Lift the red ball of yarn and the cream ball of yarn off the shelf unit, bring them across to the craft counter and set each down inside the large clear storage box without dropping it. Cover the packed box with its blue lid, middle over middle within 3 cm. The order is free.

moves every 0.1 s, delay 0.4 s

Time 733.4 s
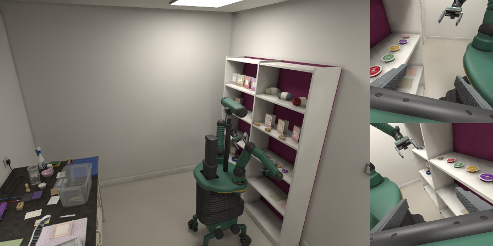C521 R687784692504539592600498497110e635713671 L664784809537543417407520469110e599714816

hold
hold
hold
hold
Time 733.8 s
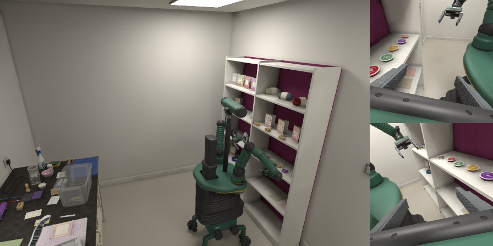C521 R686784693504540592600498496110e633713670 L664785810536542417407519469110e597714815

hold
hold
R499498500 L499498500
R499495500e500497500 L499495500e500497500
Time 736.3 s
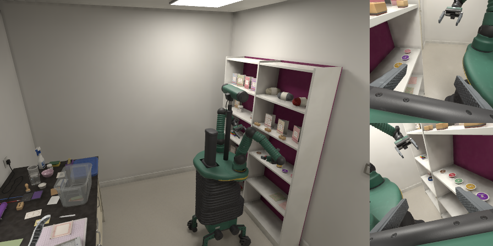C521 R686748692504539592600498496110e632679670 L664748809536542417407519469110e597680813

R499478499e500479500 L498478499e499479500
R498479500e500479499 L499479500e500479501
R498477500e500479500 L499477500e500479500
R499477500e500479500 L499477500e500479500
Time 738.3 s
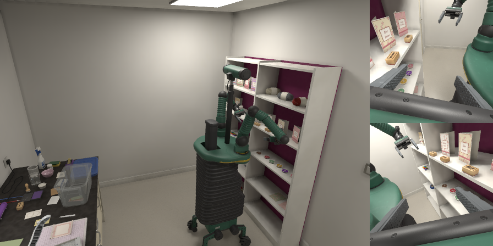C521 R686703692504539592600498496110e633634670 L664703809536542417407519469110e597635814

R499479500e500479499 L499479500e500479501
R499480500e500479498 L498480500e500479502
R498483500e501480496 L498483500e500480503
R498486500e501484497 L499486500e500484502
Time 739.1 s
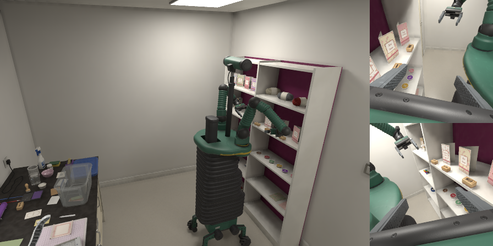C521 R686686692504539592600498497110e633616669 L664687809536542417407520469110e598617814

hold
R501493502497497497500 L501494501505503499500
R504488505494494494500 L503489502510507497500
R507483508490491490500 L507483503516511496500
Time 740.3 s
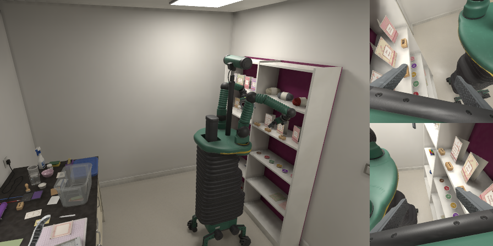C521 R694671698496566575592473528110e631609685 L671673812520573435407536511110e600611805

R516469513484485482500 L516470507526516492500
R516468513484485481500 L516469507526516492500
R516467513484485481500 L517469507526516492500
R516466513484485481500e498501510 L518468506526517492500
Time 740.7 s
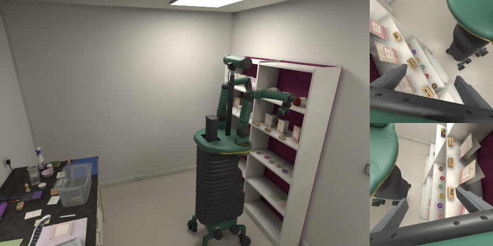C521 R700659704500583555574462556110e629609695 L678661815516591462419534547110e601610799

R516466513485485481500e499500509 L518467506526516492500
R517466514485485481500e499500506 L519466507525516492500
R517465514484485481500e500500504 L520465506525516492500
R517463515484485481500 L520464506526516492500
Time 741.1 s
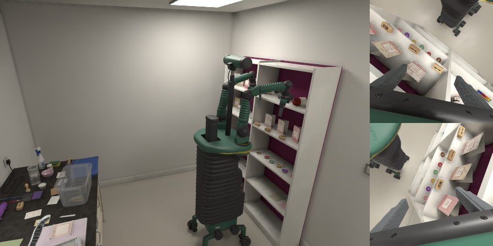C521 R708645709514593534547463580110e627609700 L686648818522597494438519576110e603610795

R516463515485485481500 L520463505526516491500
R515465514487486482500 L519465505524515491500
R513469512488488483500 L518468503522513492500
R510476509491491487500 L513475502517510494500
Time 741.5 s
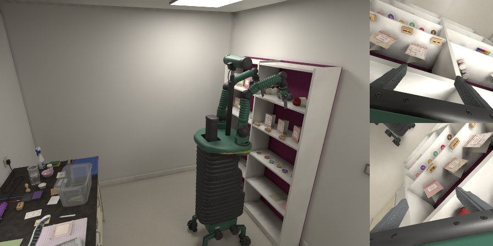C521 R716631715534593517518476595110e626609703 L695634820536591523459493591110e603610792

R507483507494494492500 L509483502511507496500
R504491503497497496500 L504491501506504498500
L501496500502501499500
hold
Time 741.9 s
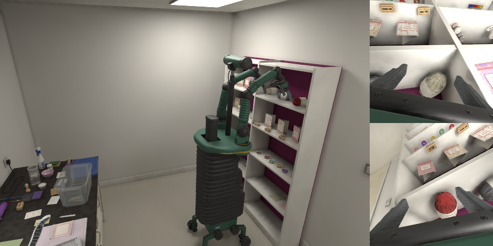C521 R722617721554584508495494600110e627609703 L703620822552574542477466591110e601609787

hold
hold
hold
R497498499
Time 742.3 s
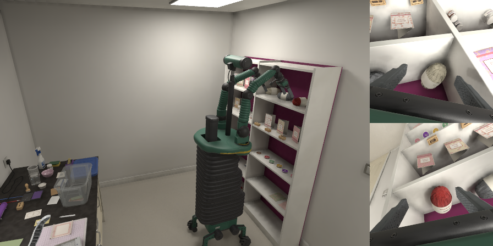C521 R724614722558582506491499600110e627609703 L705617823556570544480459589110e600609786

R496498499 L497498499
R497498499
hold
hold
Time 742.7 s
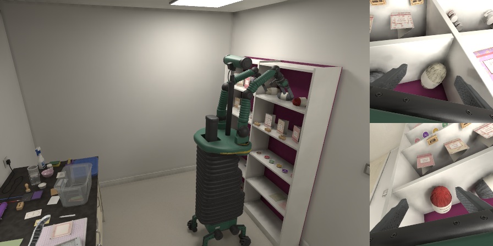C521 R724614722558581506491499600110e627609703 L705617823556570544480460589110e599609786

hold
B502500500
B512500500
B528499500
B541499500
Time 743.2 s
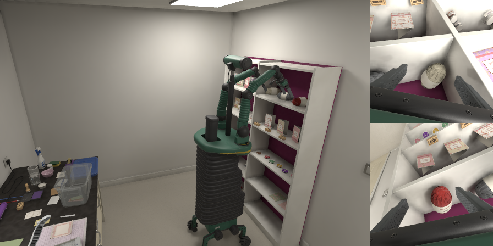C521 R724614722558581506491499600110e627609703 L705617823556570544480460589110e599609785

B546500499
B543500499
B533500500
B517500500
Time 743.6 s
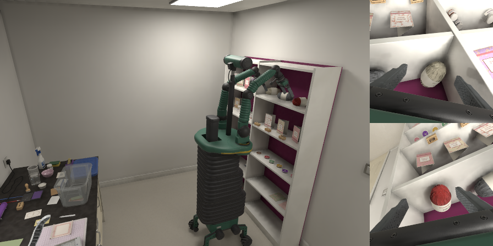C521 R726613723558581507491498600110e633609705 L707616823557569545479460589110e605609787

hold
hold
hold
hold
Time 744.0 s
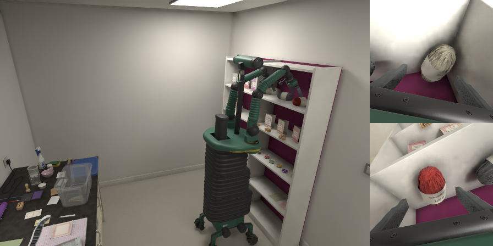C521 R750615730557582506491499600110e650609710 L731618831556570544480460589110e622609793

hold
hold
hold
hold
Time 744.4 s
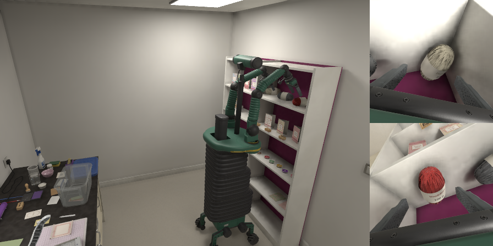C521 R745613729558581506491498600110e650609711 L726616829557569545479460589110e622609792

hold
hold
R503507500 L508504505501502499495
R511517502 L521510512502504498500
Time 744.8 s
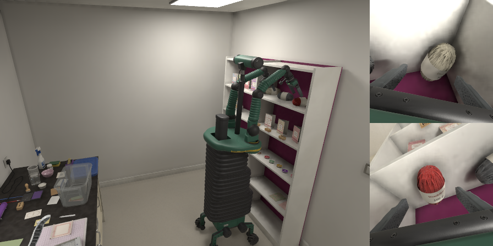C521 R749615730557582506491499600110e651609711 L730618830556570544480460589110e623609793

R517524504 L529515518501506498500
R519528504500501500500e500499496 L531517521500506498500
R519529504500501501500 L528520521496506501500
R518527503500501502500 L523520519493505505500
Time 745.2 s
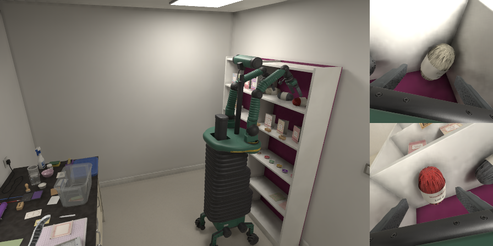C521 R748616729558581506491498600110e650609712 L731618831558569544481459589105e624609795

R516520501 L515517514492503506500
R513514501500500501500 L510515508493501506500
R510511500500500502500 L505511504494501505500
R507509499 L502508501495501504500
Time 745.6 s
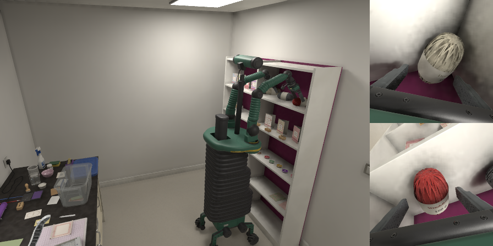C521 R756627731557582506492499600110e651609709 L742625839561569538488461591105e630610803

R503505499 L499504501497500502500
R499500499500500500500
L497498500
hold
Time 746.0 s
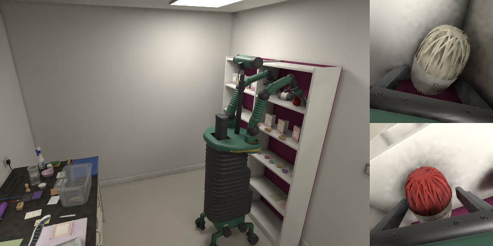C521 R762635732554584505493499600110e661610697 L748633844555578528494470595105e642616813

hold
hold
hold
L499499499
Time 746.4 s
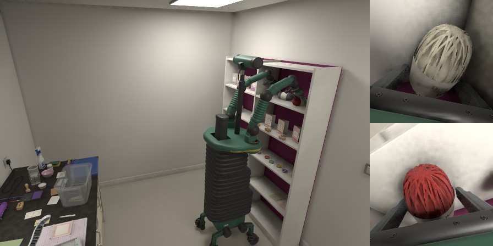C521 R764637732554584505493499600110e663610696 L749634844554580526495472596105e644617815

hold
hold
hold
R498499499500500500460 L499498500500500500460
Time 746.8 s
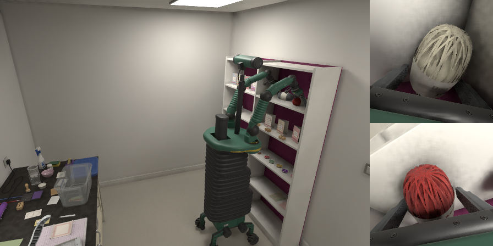C521 R764637732554584505493499600110e663610696 L749634844554580526495472596105e644617815

R498499499500500500460 L499498500500500500460
R498499499500500500460 L499499499500500500460
R498499500500500500460 L498499499500500500461
R498499499500500500490
R498499499500500500490
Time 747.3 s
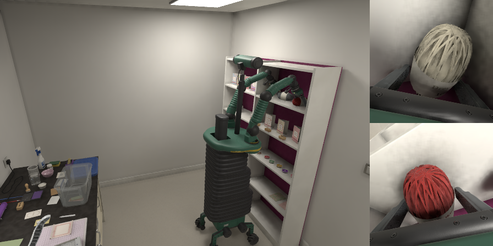C521 R764637732554584505493499600099e663610696 L749634844554580526495472596092e644617815

R498499499500500500474
hold
R496497499500499500500 L496498497500500499500
R492495499500497500500 L491494493501499497500
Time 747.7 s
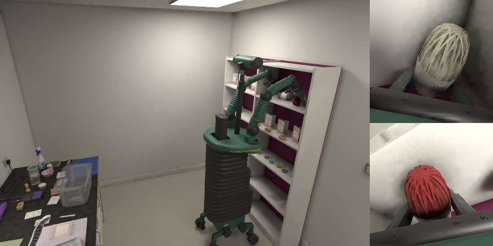C521 R764637732554584505493499600071e663610696 L749634844554580526495472596063e644617815

R487493498500496500500 L483488487502498495500
R483491497499495500500 L474482481503498494500
R479489497499493501500 L466480476502498495500
R476488497499491502495 L460479473500497497494
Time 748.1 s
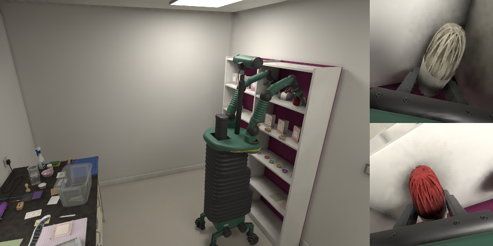C521 R763636732553584506492499600051e663610696 L748634843554580527494472596051e643616814

R475488498499490503500e484500525 L459484473495496502500
R474488500499489504500 L460493474490496508500
R477490500498490505500 L465500478487496511500
R482493499498491506500 L470504482487496511506
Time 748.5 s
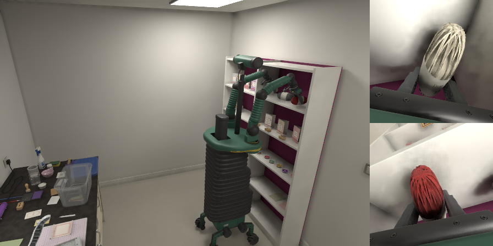C521 R757633732551585509483500598049e656609702 L737627835560574531489470595050e629610803

R486495500498493505500 L476505487489497510500
R489497499499495503500 L482504490491498508500
R491497499499497502500 L488502493494499505500
hold
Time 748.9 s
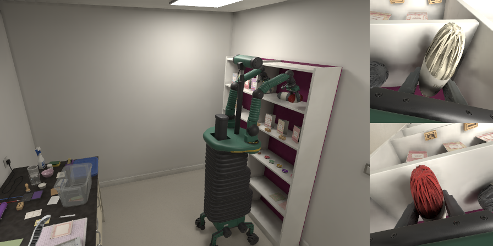C521 R747628731545588515468500595049e651609708 L721625825550583523485481597048e623609793

hold
L498499500
hold
hold
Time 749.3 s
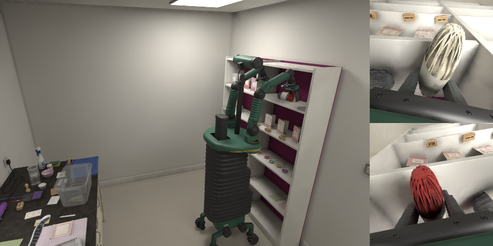C521 R744627732540590516462501592049e653609706 L715627821541590515484490598048e624609795

hold
hold
L497498500
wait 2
L498499500
hold
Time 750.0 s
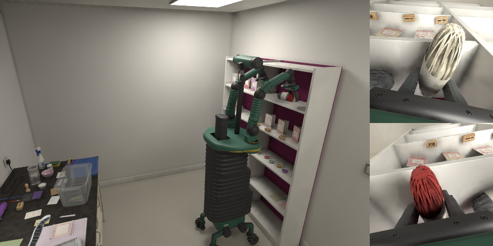C521 R744627732540590516462500592049e653609705 L715627821541590515484491598048e624609796

B499500499
B492503493
B480509482
B467516469
B458522460
B452525455
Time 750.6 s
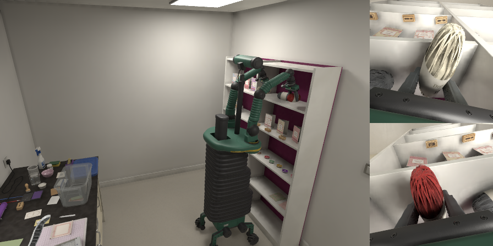C521 R744627732540590516462501592049e653609705 L715627822541590515484491598048e624609795

R488496505 B450525454
B453522457
B462518464
B473513474
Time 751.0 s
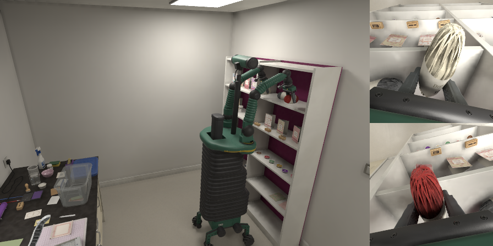C521 R730628721540591513470500595049e635609705 L710627813542590512493490599048e614609796

B487506487
B497500494
B499496493
B496494486
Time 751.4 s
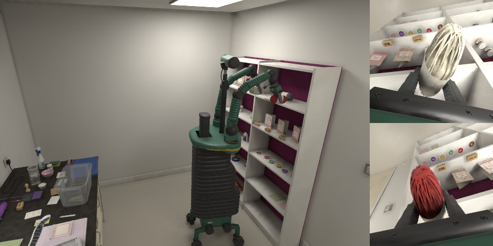C521 R699626713543590507482501598049e608609706 L691626807544589506505491599048e599609800

B494493479
B491491472
B489488465
B487486459
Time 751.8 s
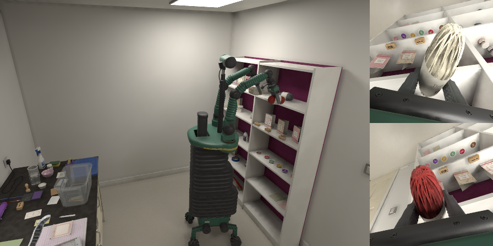C521 R697627710542590505486501599049e603609705 L692627805544590504509491599048e597609800

B485484453
B482482447
B481481441
B480479437
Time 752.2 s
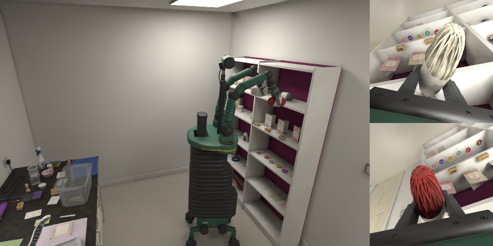C521 R688627692543590501496501600049e593609697 L692627787544590500519491598048e597609791

B478478433
B476476429
B475475425
B475475423
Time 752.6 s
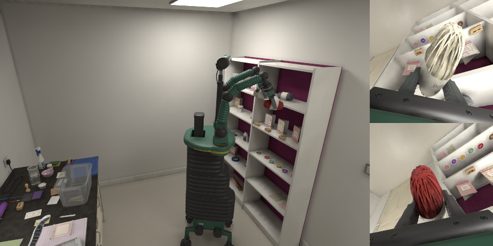C521 R673628670542591495510501599049e580609689 L691627762543590494533491594048e597609782

B474475421
B473474419
B473473418
B473473417
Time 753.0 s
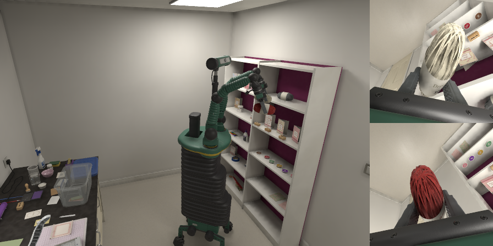C521 R637627636540590485534500594049e550609677 L677627722541590483555490583048e591609762

B473473418
B473473419
B474474420
B474475422
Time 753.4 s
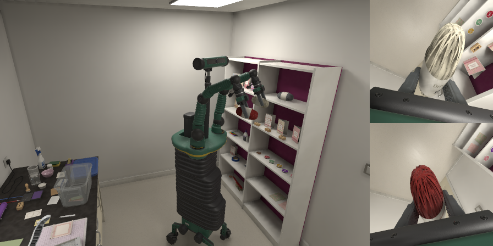C521 R601628615536590477554500584049e528609675 L659627690536590475572490569048e585609750

B475475424
B476476427
B478477431
B479479436
